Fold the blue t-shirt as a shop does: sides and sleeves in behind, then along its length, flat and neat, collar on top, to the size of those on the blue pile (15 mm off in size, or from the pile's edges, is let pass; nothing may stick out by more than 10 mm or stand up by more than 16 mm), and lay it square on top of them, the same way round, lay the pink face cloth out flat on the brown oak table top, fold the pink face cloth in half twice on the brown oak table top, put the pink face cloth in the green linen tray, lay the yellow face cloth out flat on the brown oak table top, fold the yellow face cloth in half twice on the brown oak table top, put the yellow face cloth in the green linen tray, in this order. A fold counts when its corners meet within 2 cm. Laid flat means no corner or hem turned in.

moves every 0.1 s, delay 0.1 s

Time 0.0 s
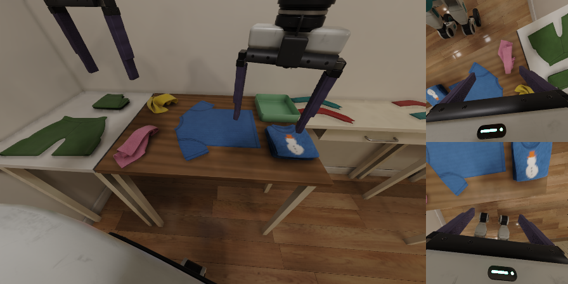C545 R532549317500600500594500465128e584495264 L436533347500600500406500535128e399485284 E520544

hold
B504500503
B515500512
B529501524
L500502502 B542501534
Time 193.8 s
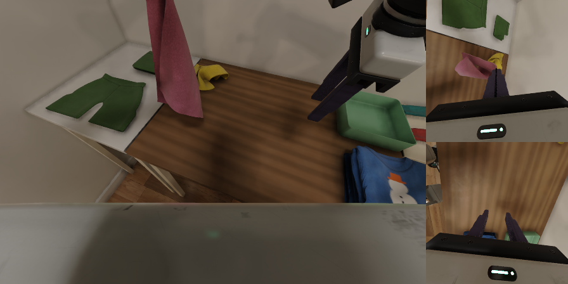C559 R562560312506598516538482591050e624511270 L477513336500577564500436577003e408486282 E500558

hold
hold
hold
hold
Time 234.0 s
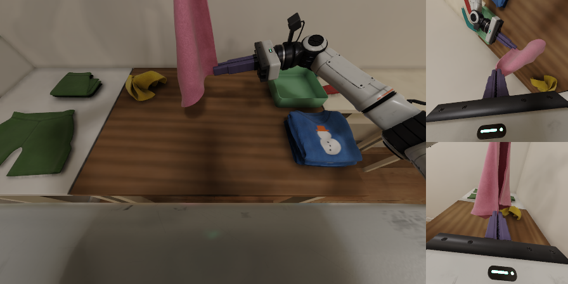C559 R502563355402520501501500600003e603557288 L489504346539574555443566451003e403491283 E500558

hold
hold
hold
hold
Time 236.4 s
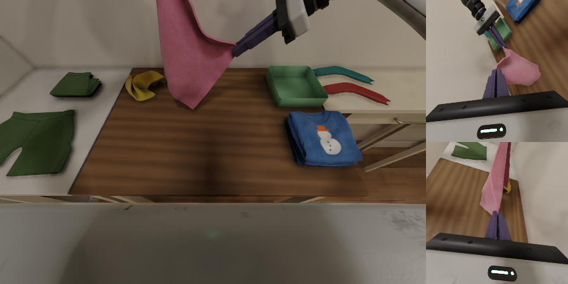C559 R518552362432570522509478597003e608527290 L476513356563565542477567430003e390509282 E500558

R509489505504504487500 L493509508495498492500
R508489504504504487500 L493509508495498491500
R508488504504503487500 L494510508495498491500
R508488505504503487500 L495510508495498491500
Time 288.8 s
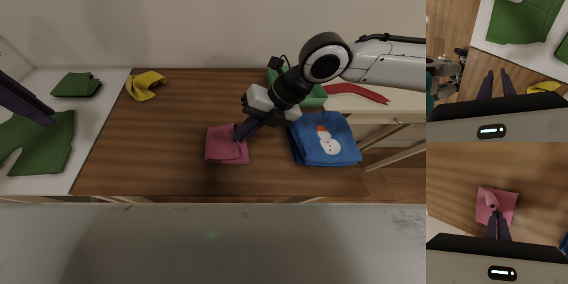C559 R520593311461592501592539499004e617528283 L404564307500600504450497587022e366529248 E500558

R510508500
R510508499
R509507499
R505504500
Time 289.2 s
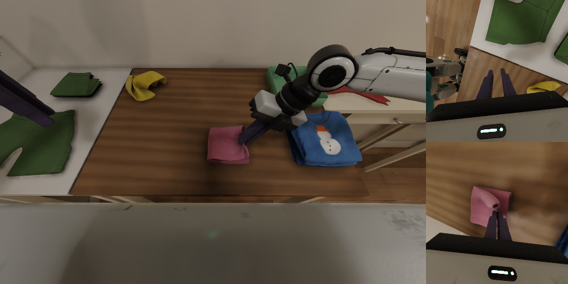C559 R525597310459591500591541499004e621530279 L404564307500600504450497587022e366529248 E500558

hold
R500500500
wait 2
R500501500
R501501500
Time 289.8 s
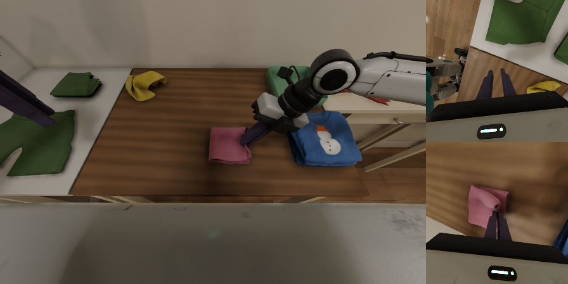C559 R526598310459591501591541499004e621531278 L404564307500600504450497587022e366529248 E500558

R501502499
R501502499500500500510
R501501500500500500504
R500500500500500500510
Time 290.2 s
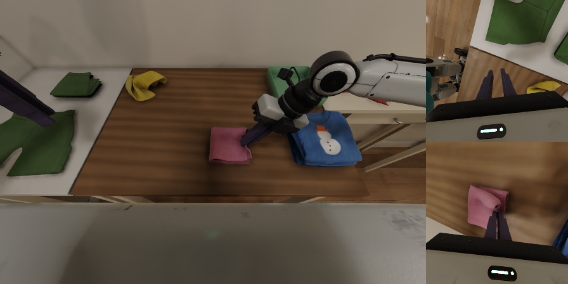C559 R527599310459591501591541499007e622531277 L404564307500600504450497587022e366529248 E500558

R500499500
hold
hold
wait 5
R503499500500500499500
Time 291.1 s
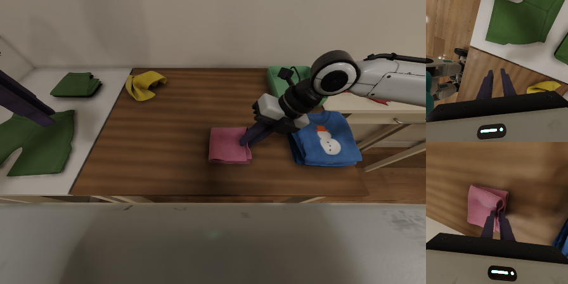C559 R527598310459591501591541499014e622531277 L404564307500600504450497587022e366529248 E500558

R506497500500500498500
R507497500500500497500
R507497500500500497500
R506497500500500497500
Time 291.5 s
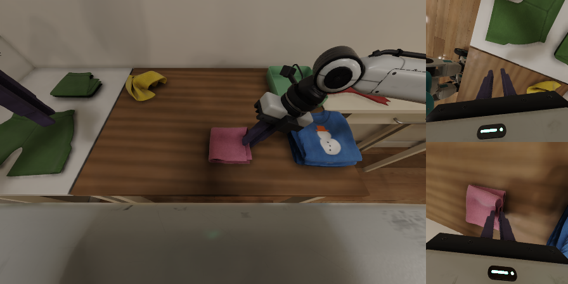C559 R529597310463593501593537499014e622530277 L404564307500600504450497587022e366529248 E500558

R506496500500500497500
R504493500500500497500
R502489500500500497500
R501486500
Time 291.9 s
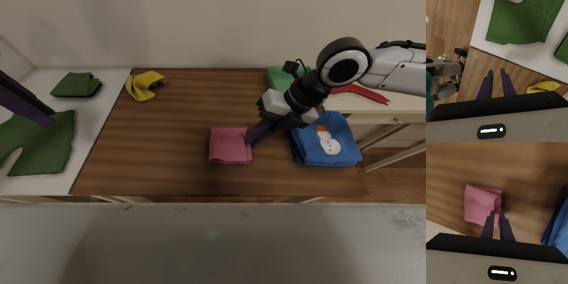C559 R531595310467594501594533499014e622529277 L404564307500600504450497587022e366529248 E500558

R501486499500500498500
R501487500500500497500e497489503
R500488500
R500492500499500499500
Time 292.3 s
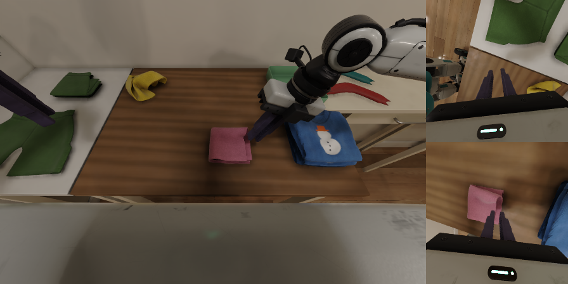C559 R532588310470595501595530499014e621524278 L404564307500600504450497587022e366529248 E500558

hold
hold
hold
R497503499500500498509
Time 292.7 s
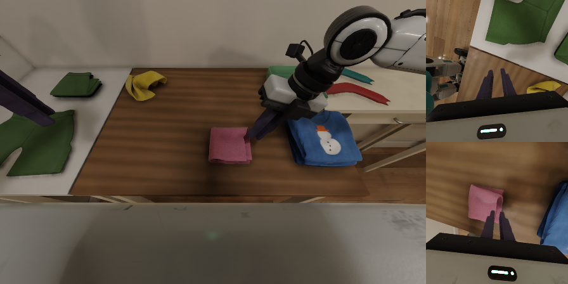C559 R532587310470595500595530499014e620524279 L404564307500600504450497587022e366529248 E500558

R494506499500500497517
R493507499500500496500
R494507498500500496527
R495508498500500496500
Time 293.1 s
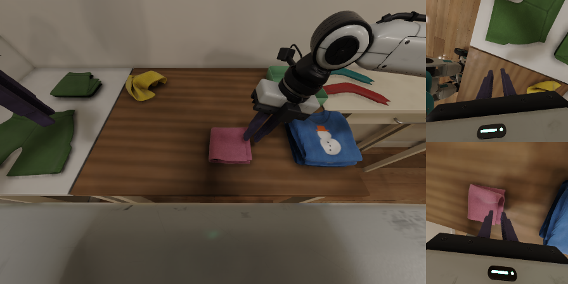C559 R529590309475597500597525499033e617523282 L404564307500600504450497587022e366529248 E500558

R497509499500500496505
R498510500500500496500
R498511499500500497500
R499511499
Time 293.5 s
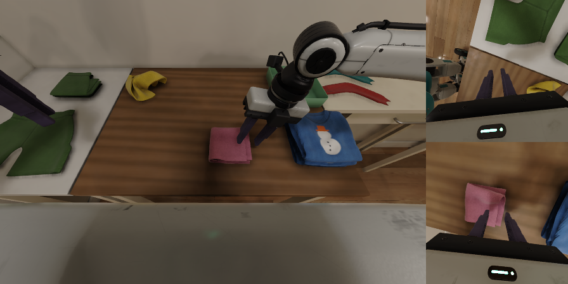C559 R528595309481598500598519499046e612524287 L404564307500600504450497587022e366529248 E500558

R499511499
R500511500
R500510500
R500509500
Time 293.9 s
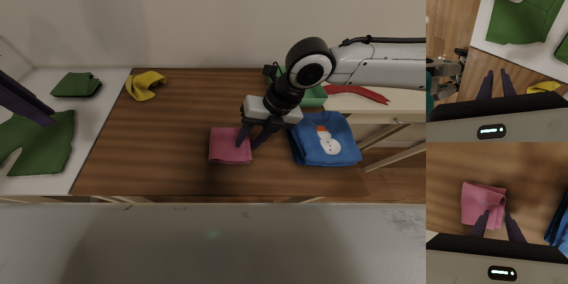C559 R528599309481598500598519499046e612526287 L404564307500600504450497587022e366529248 E500558

R500507500
R500504500
hold
hold
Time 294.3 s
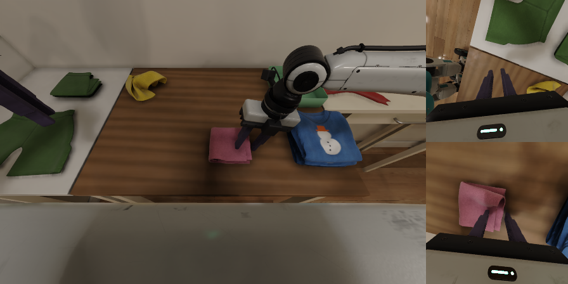C559 R528601309481598500598519499046e612527287 L404564307500600504450497587022e366529248 E500558

hold
R500502500
R500504500
R499505500
R499505500
R499505500
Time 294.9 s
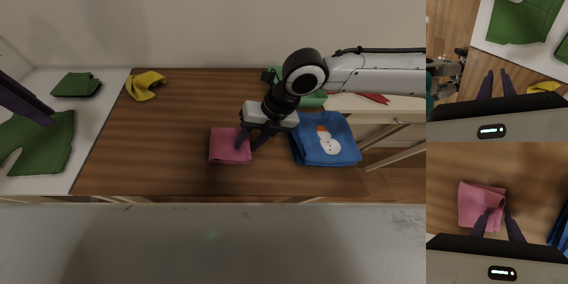C559 R527602309481598500598519499046e612528287 L404564307500600504450497587022e366529248 E500558

hold
hold
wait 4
R499504500500500499494
hold
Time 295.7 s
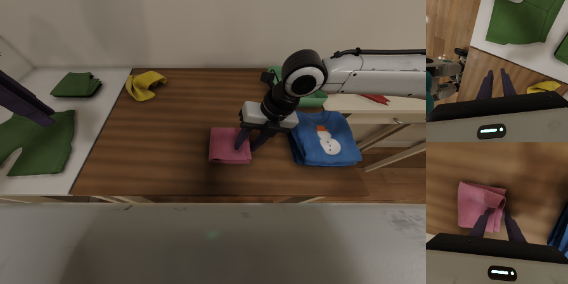C559 R527603309481598500598519499046e612528287 L404564307500600504450497587022e366529248 E500558

R498504500500499501488
R497504499500499502500
R497505499499500502488
R498504499499501503500
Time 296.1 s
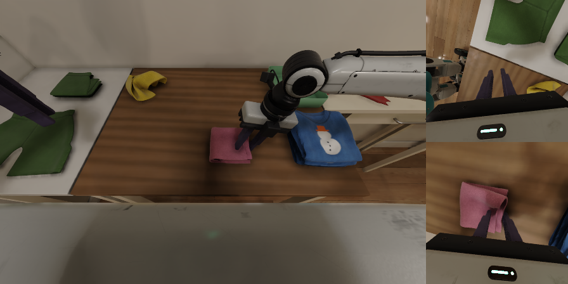C559 R526603309478598501598522500030e612529287 L404564307500600504450497587022e366529248 E500558

R498505499499500503490
R498505499500500504490
R499504499500500503493
R498504499499500502500
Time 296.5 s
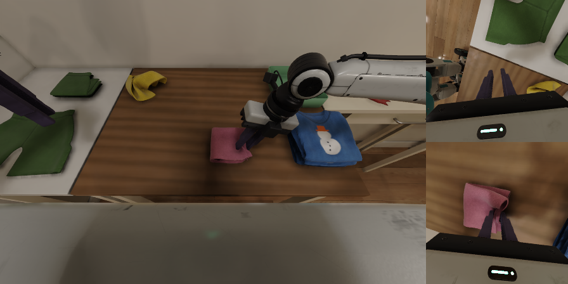C559 R525602309471596501596529500017e615530285 L404564307500600504450497587022e366529248 E500558

R498505499499500500492
R497504499
R497504499
R497504499
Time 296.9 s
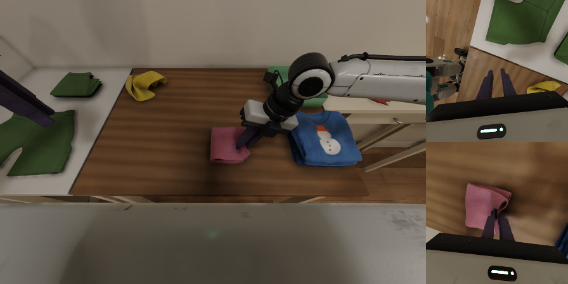C559 R524602309471596501596529500012e615530285 L404564307500600504450497587022e366529248 E500558

R497504499499500500494
hold
R499504498499500500495
R499504498499500500495
R499505498499500499495
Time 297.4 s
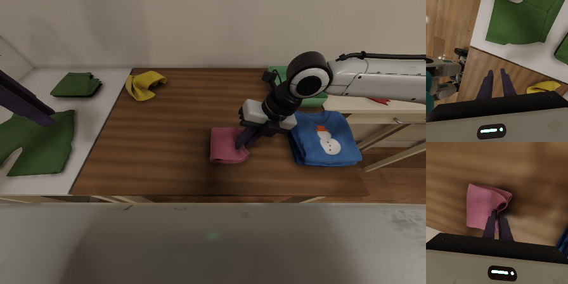C559 R523602309471596501596529500009e614530286 L404564307500600504450497587022e366529248 E500558

hold
hold
R500504499
hold
hold
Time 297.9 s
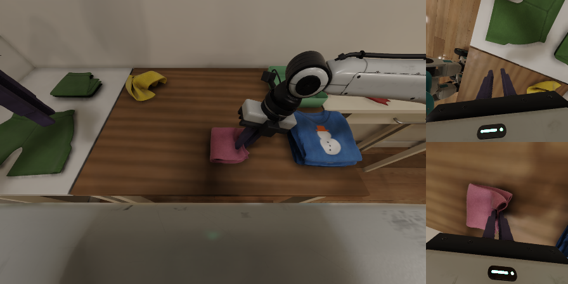C559 R523602309471596501596529500009e614530286 L404564307500600504450497587022e366529248 E500558

R498498498
R497492498
R496488499
R495485500500500499500
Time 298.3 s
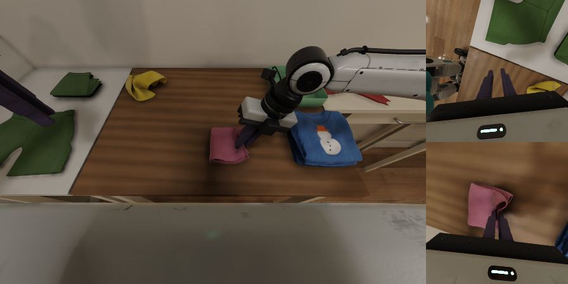C559 R522599309472596500596528499008e613529286 L404564307500600504450497587022e366529248 E500558

R493483500500500498500
R492483500500500497500
R491483500500500497500
R490483500500500497500
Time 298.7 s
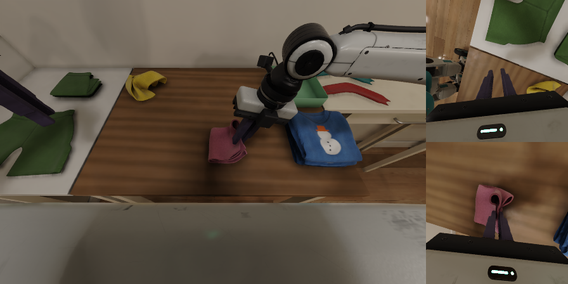C559 R519591309476597500597524499008e608524290 L404564307500600504450497587022e366529248 E500558

R488483500500500496500
R486483500499500496500
R485484500500500496500
R485485500500500496500
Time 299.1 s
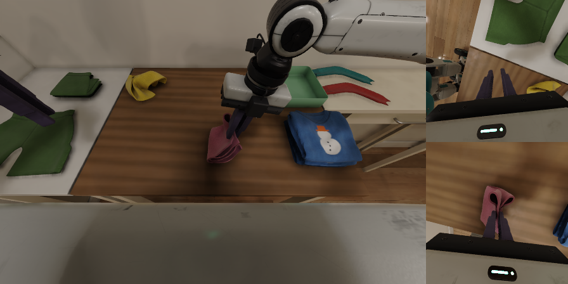C559 R513584309482598500598518499008e599518295 L404564307500600504450497587022e366529248 E500558

R484486500500500496500e476485509
R483487500500500497500e476484507
R482488500500500497500e475487507
R482489500500500496500
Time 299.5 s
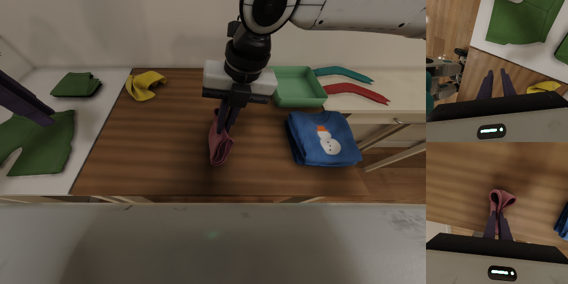C559 R507578309487599500599513500008e591513298 L404564307500600504450497587022e366529248 E500558

R481492501500500496500
R481495501500500496500
R482496500500500497500
R483496500500501497500
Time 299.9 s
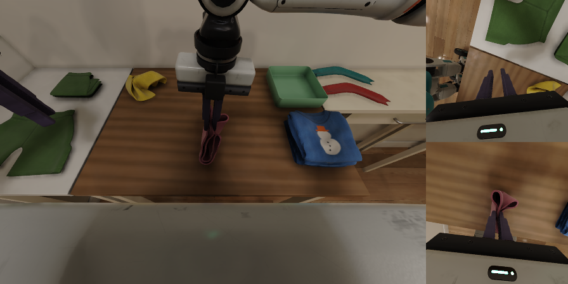C559 R497575309494600499600506500008e576509301 L404564307500600504450497587022e366529248 E500558

R483497500501501498500
R483498500501500498500
R484499500
R485499500
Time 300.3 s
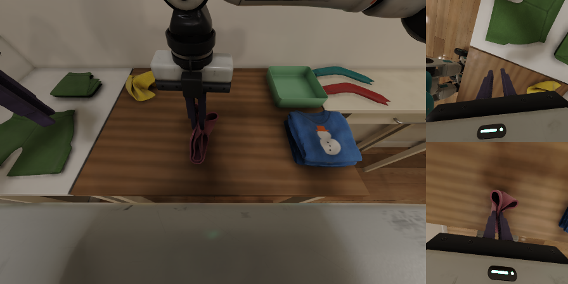C559 R491574309496600500600504499008e569508302 L404564307500600504450497587022e366529248 E500558

R491500500
hold
hold
hold
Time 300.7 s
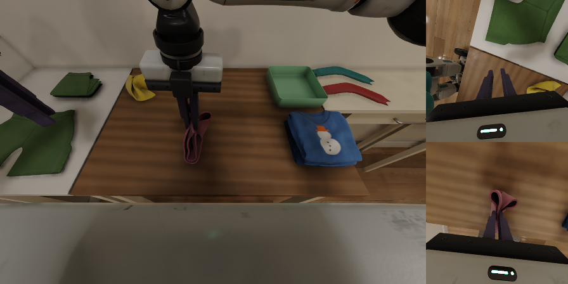C559 R487574309496600500600504499008e565508302 L404564307500600504450497587022e366529248 E500558

hold
hold
hold
hold
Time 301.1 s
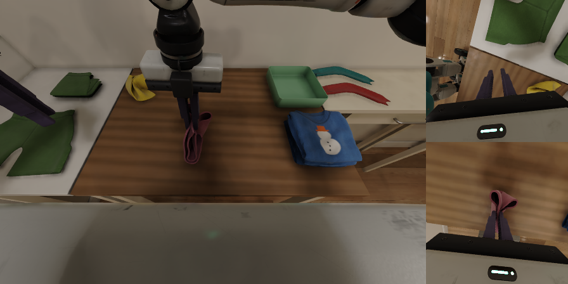C559 R487574309496600500600504499008e565508302 L404564307500600504450497587022e366529248 E500558

hold
hold
R502504501
R505508500
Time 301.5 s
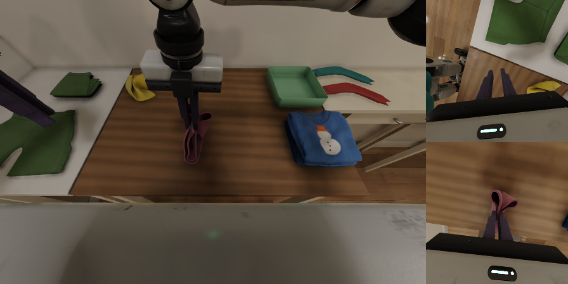C559 R488574309496600500600504499008e565508302 L404564307500600504450497587022e366529248 E500558

R506510500
R506510500
R506511500
R507512500
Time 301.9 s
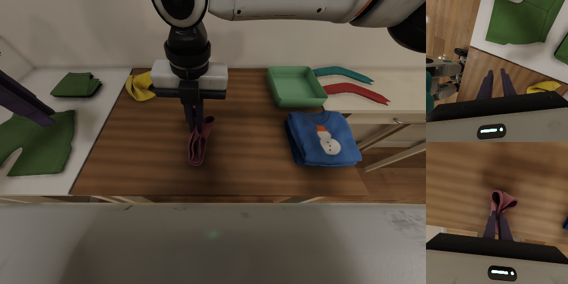C559 R490578309496600500600504499008e567510303 L404564307500600504450497587022e366529248 E500558

R509512500
R509512500499500500500
R509512499499500503500e515505499
R509512500500500505500
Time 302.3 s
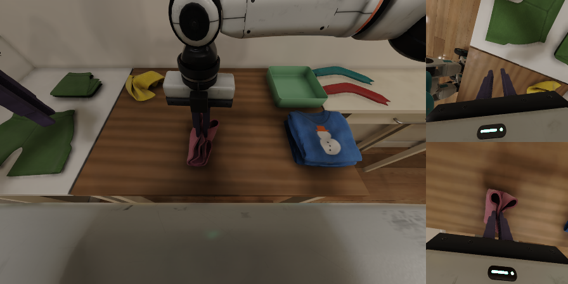C559 R494584309495600499600505499008e571513303 L404564307500600504450497587022e366529248 E500558

R511512500500500506500
R511512500500500506500
R511511500500500506500
R512510499500500506500
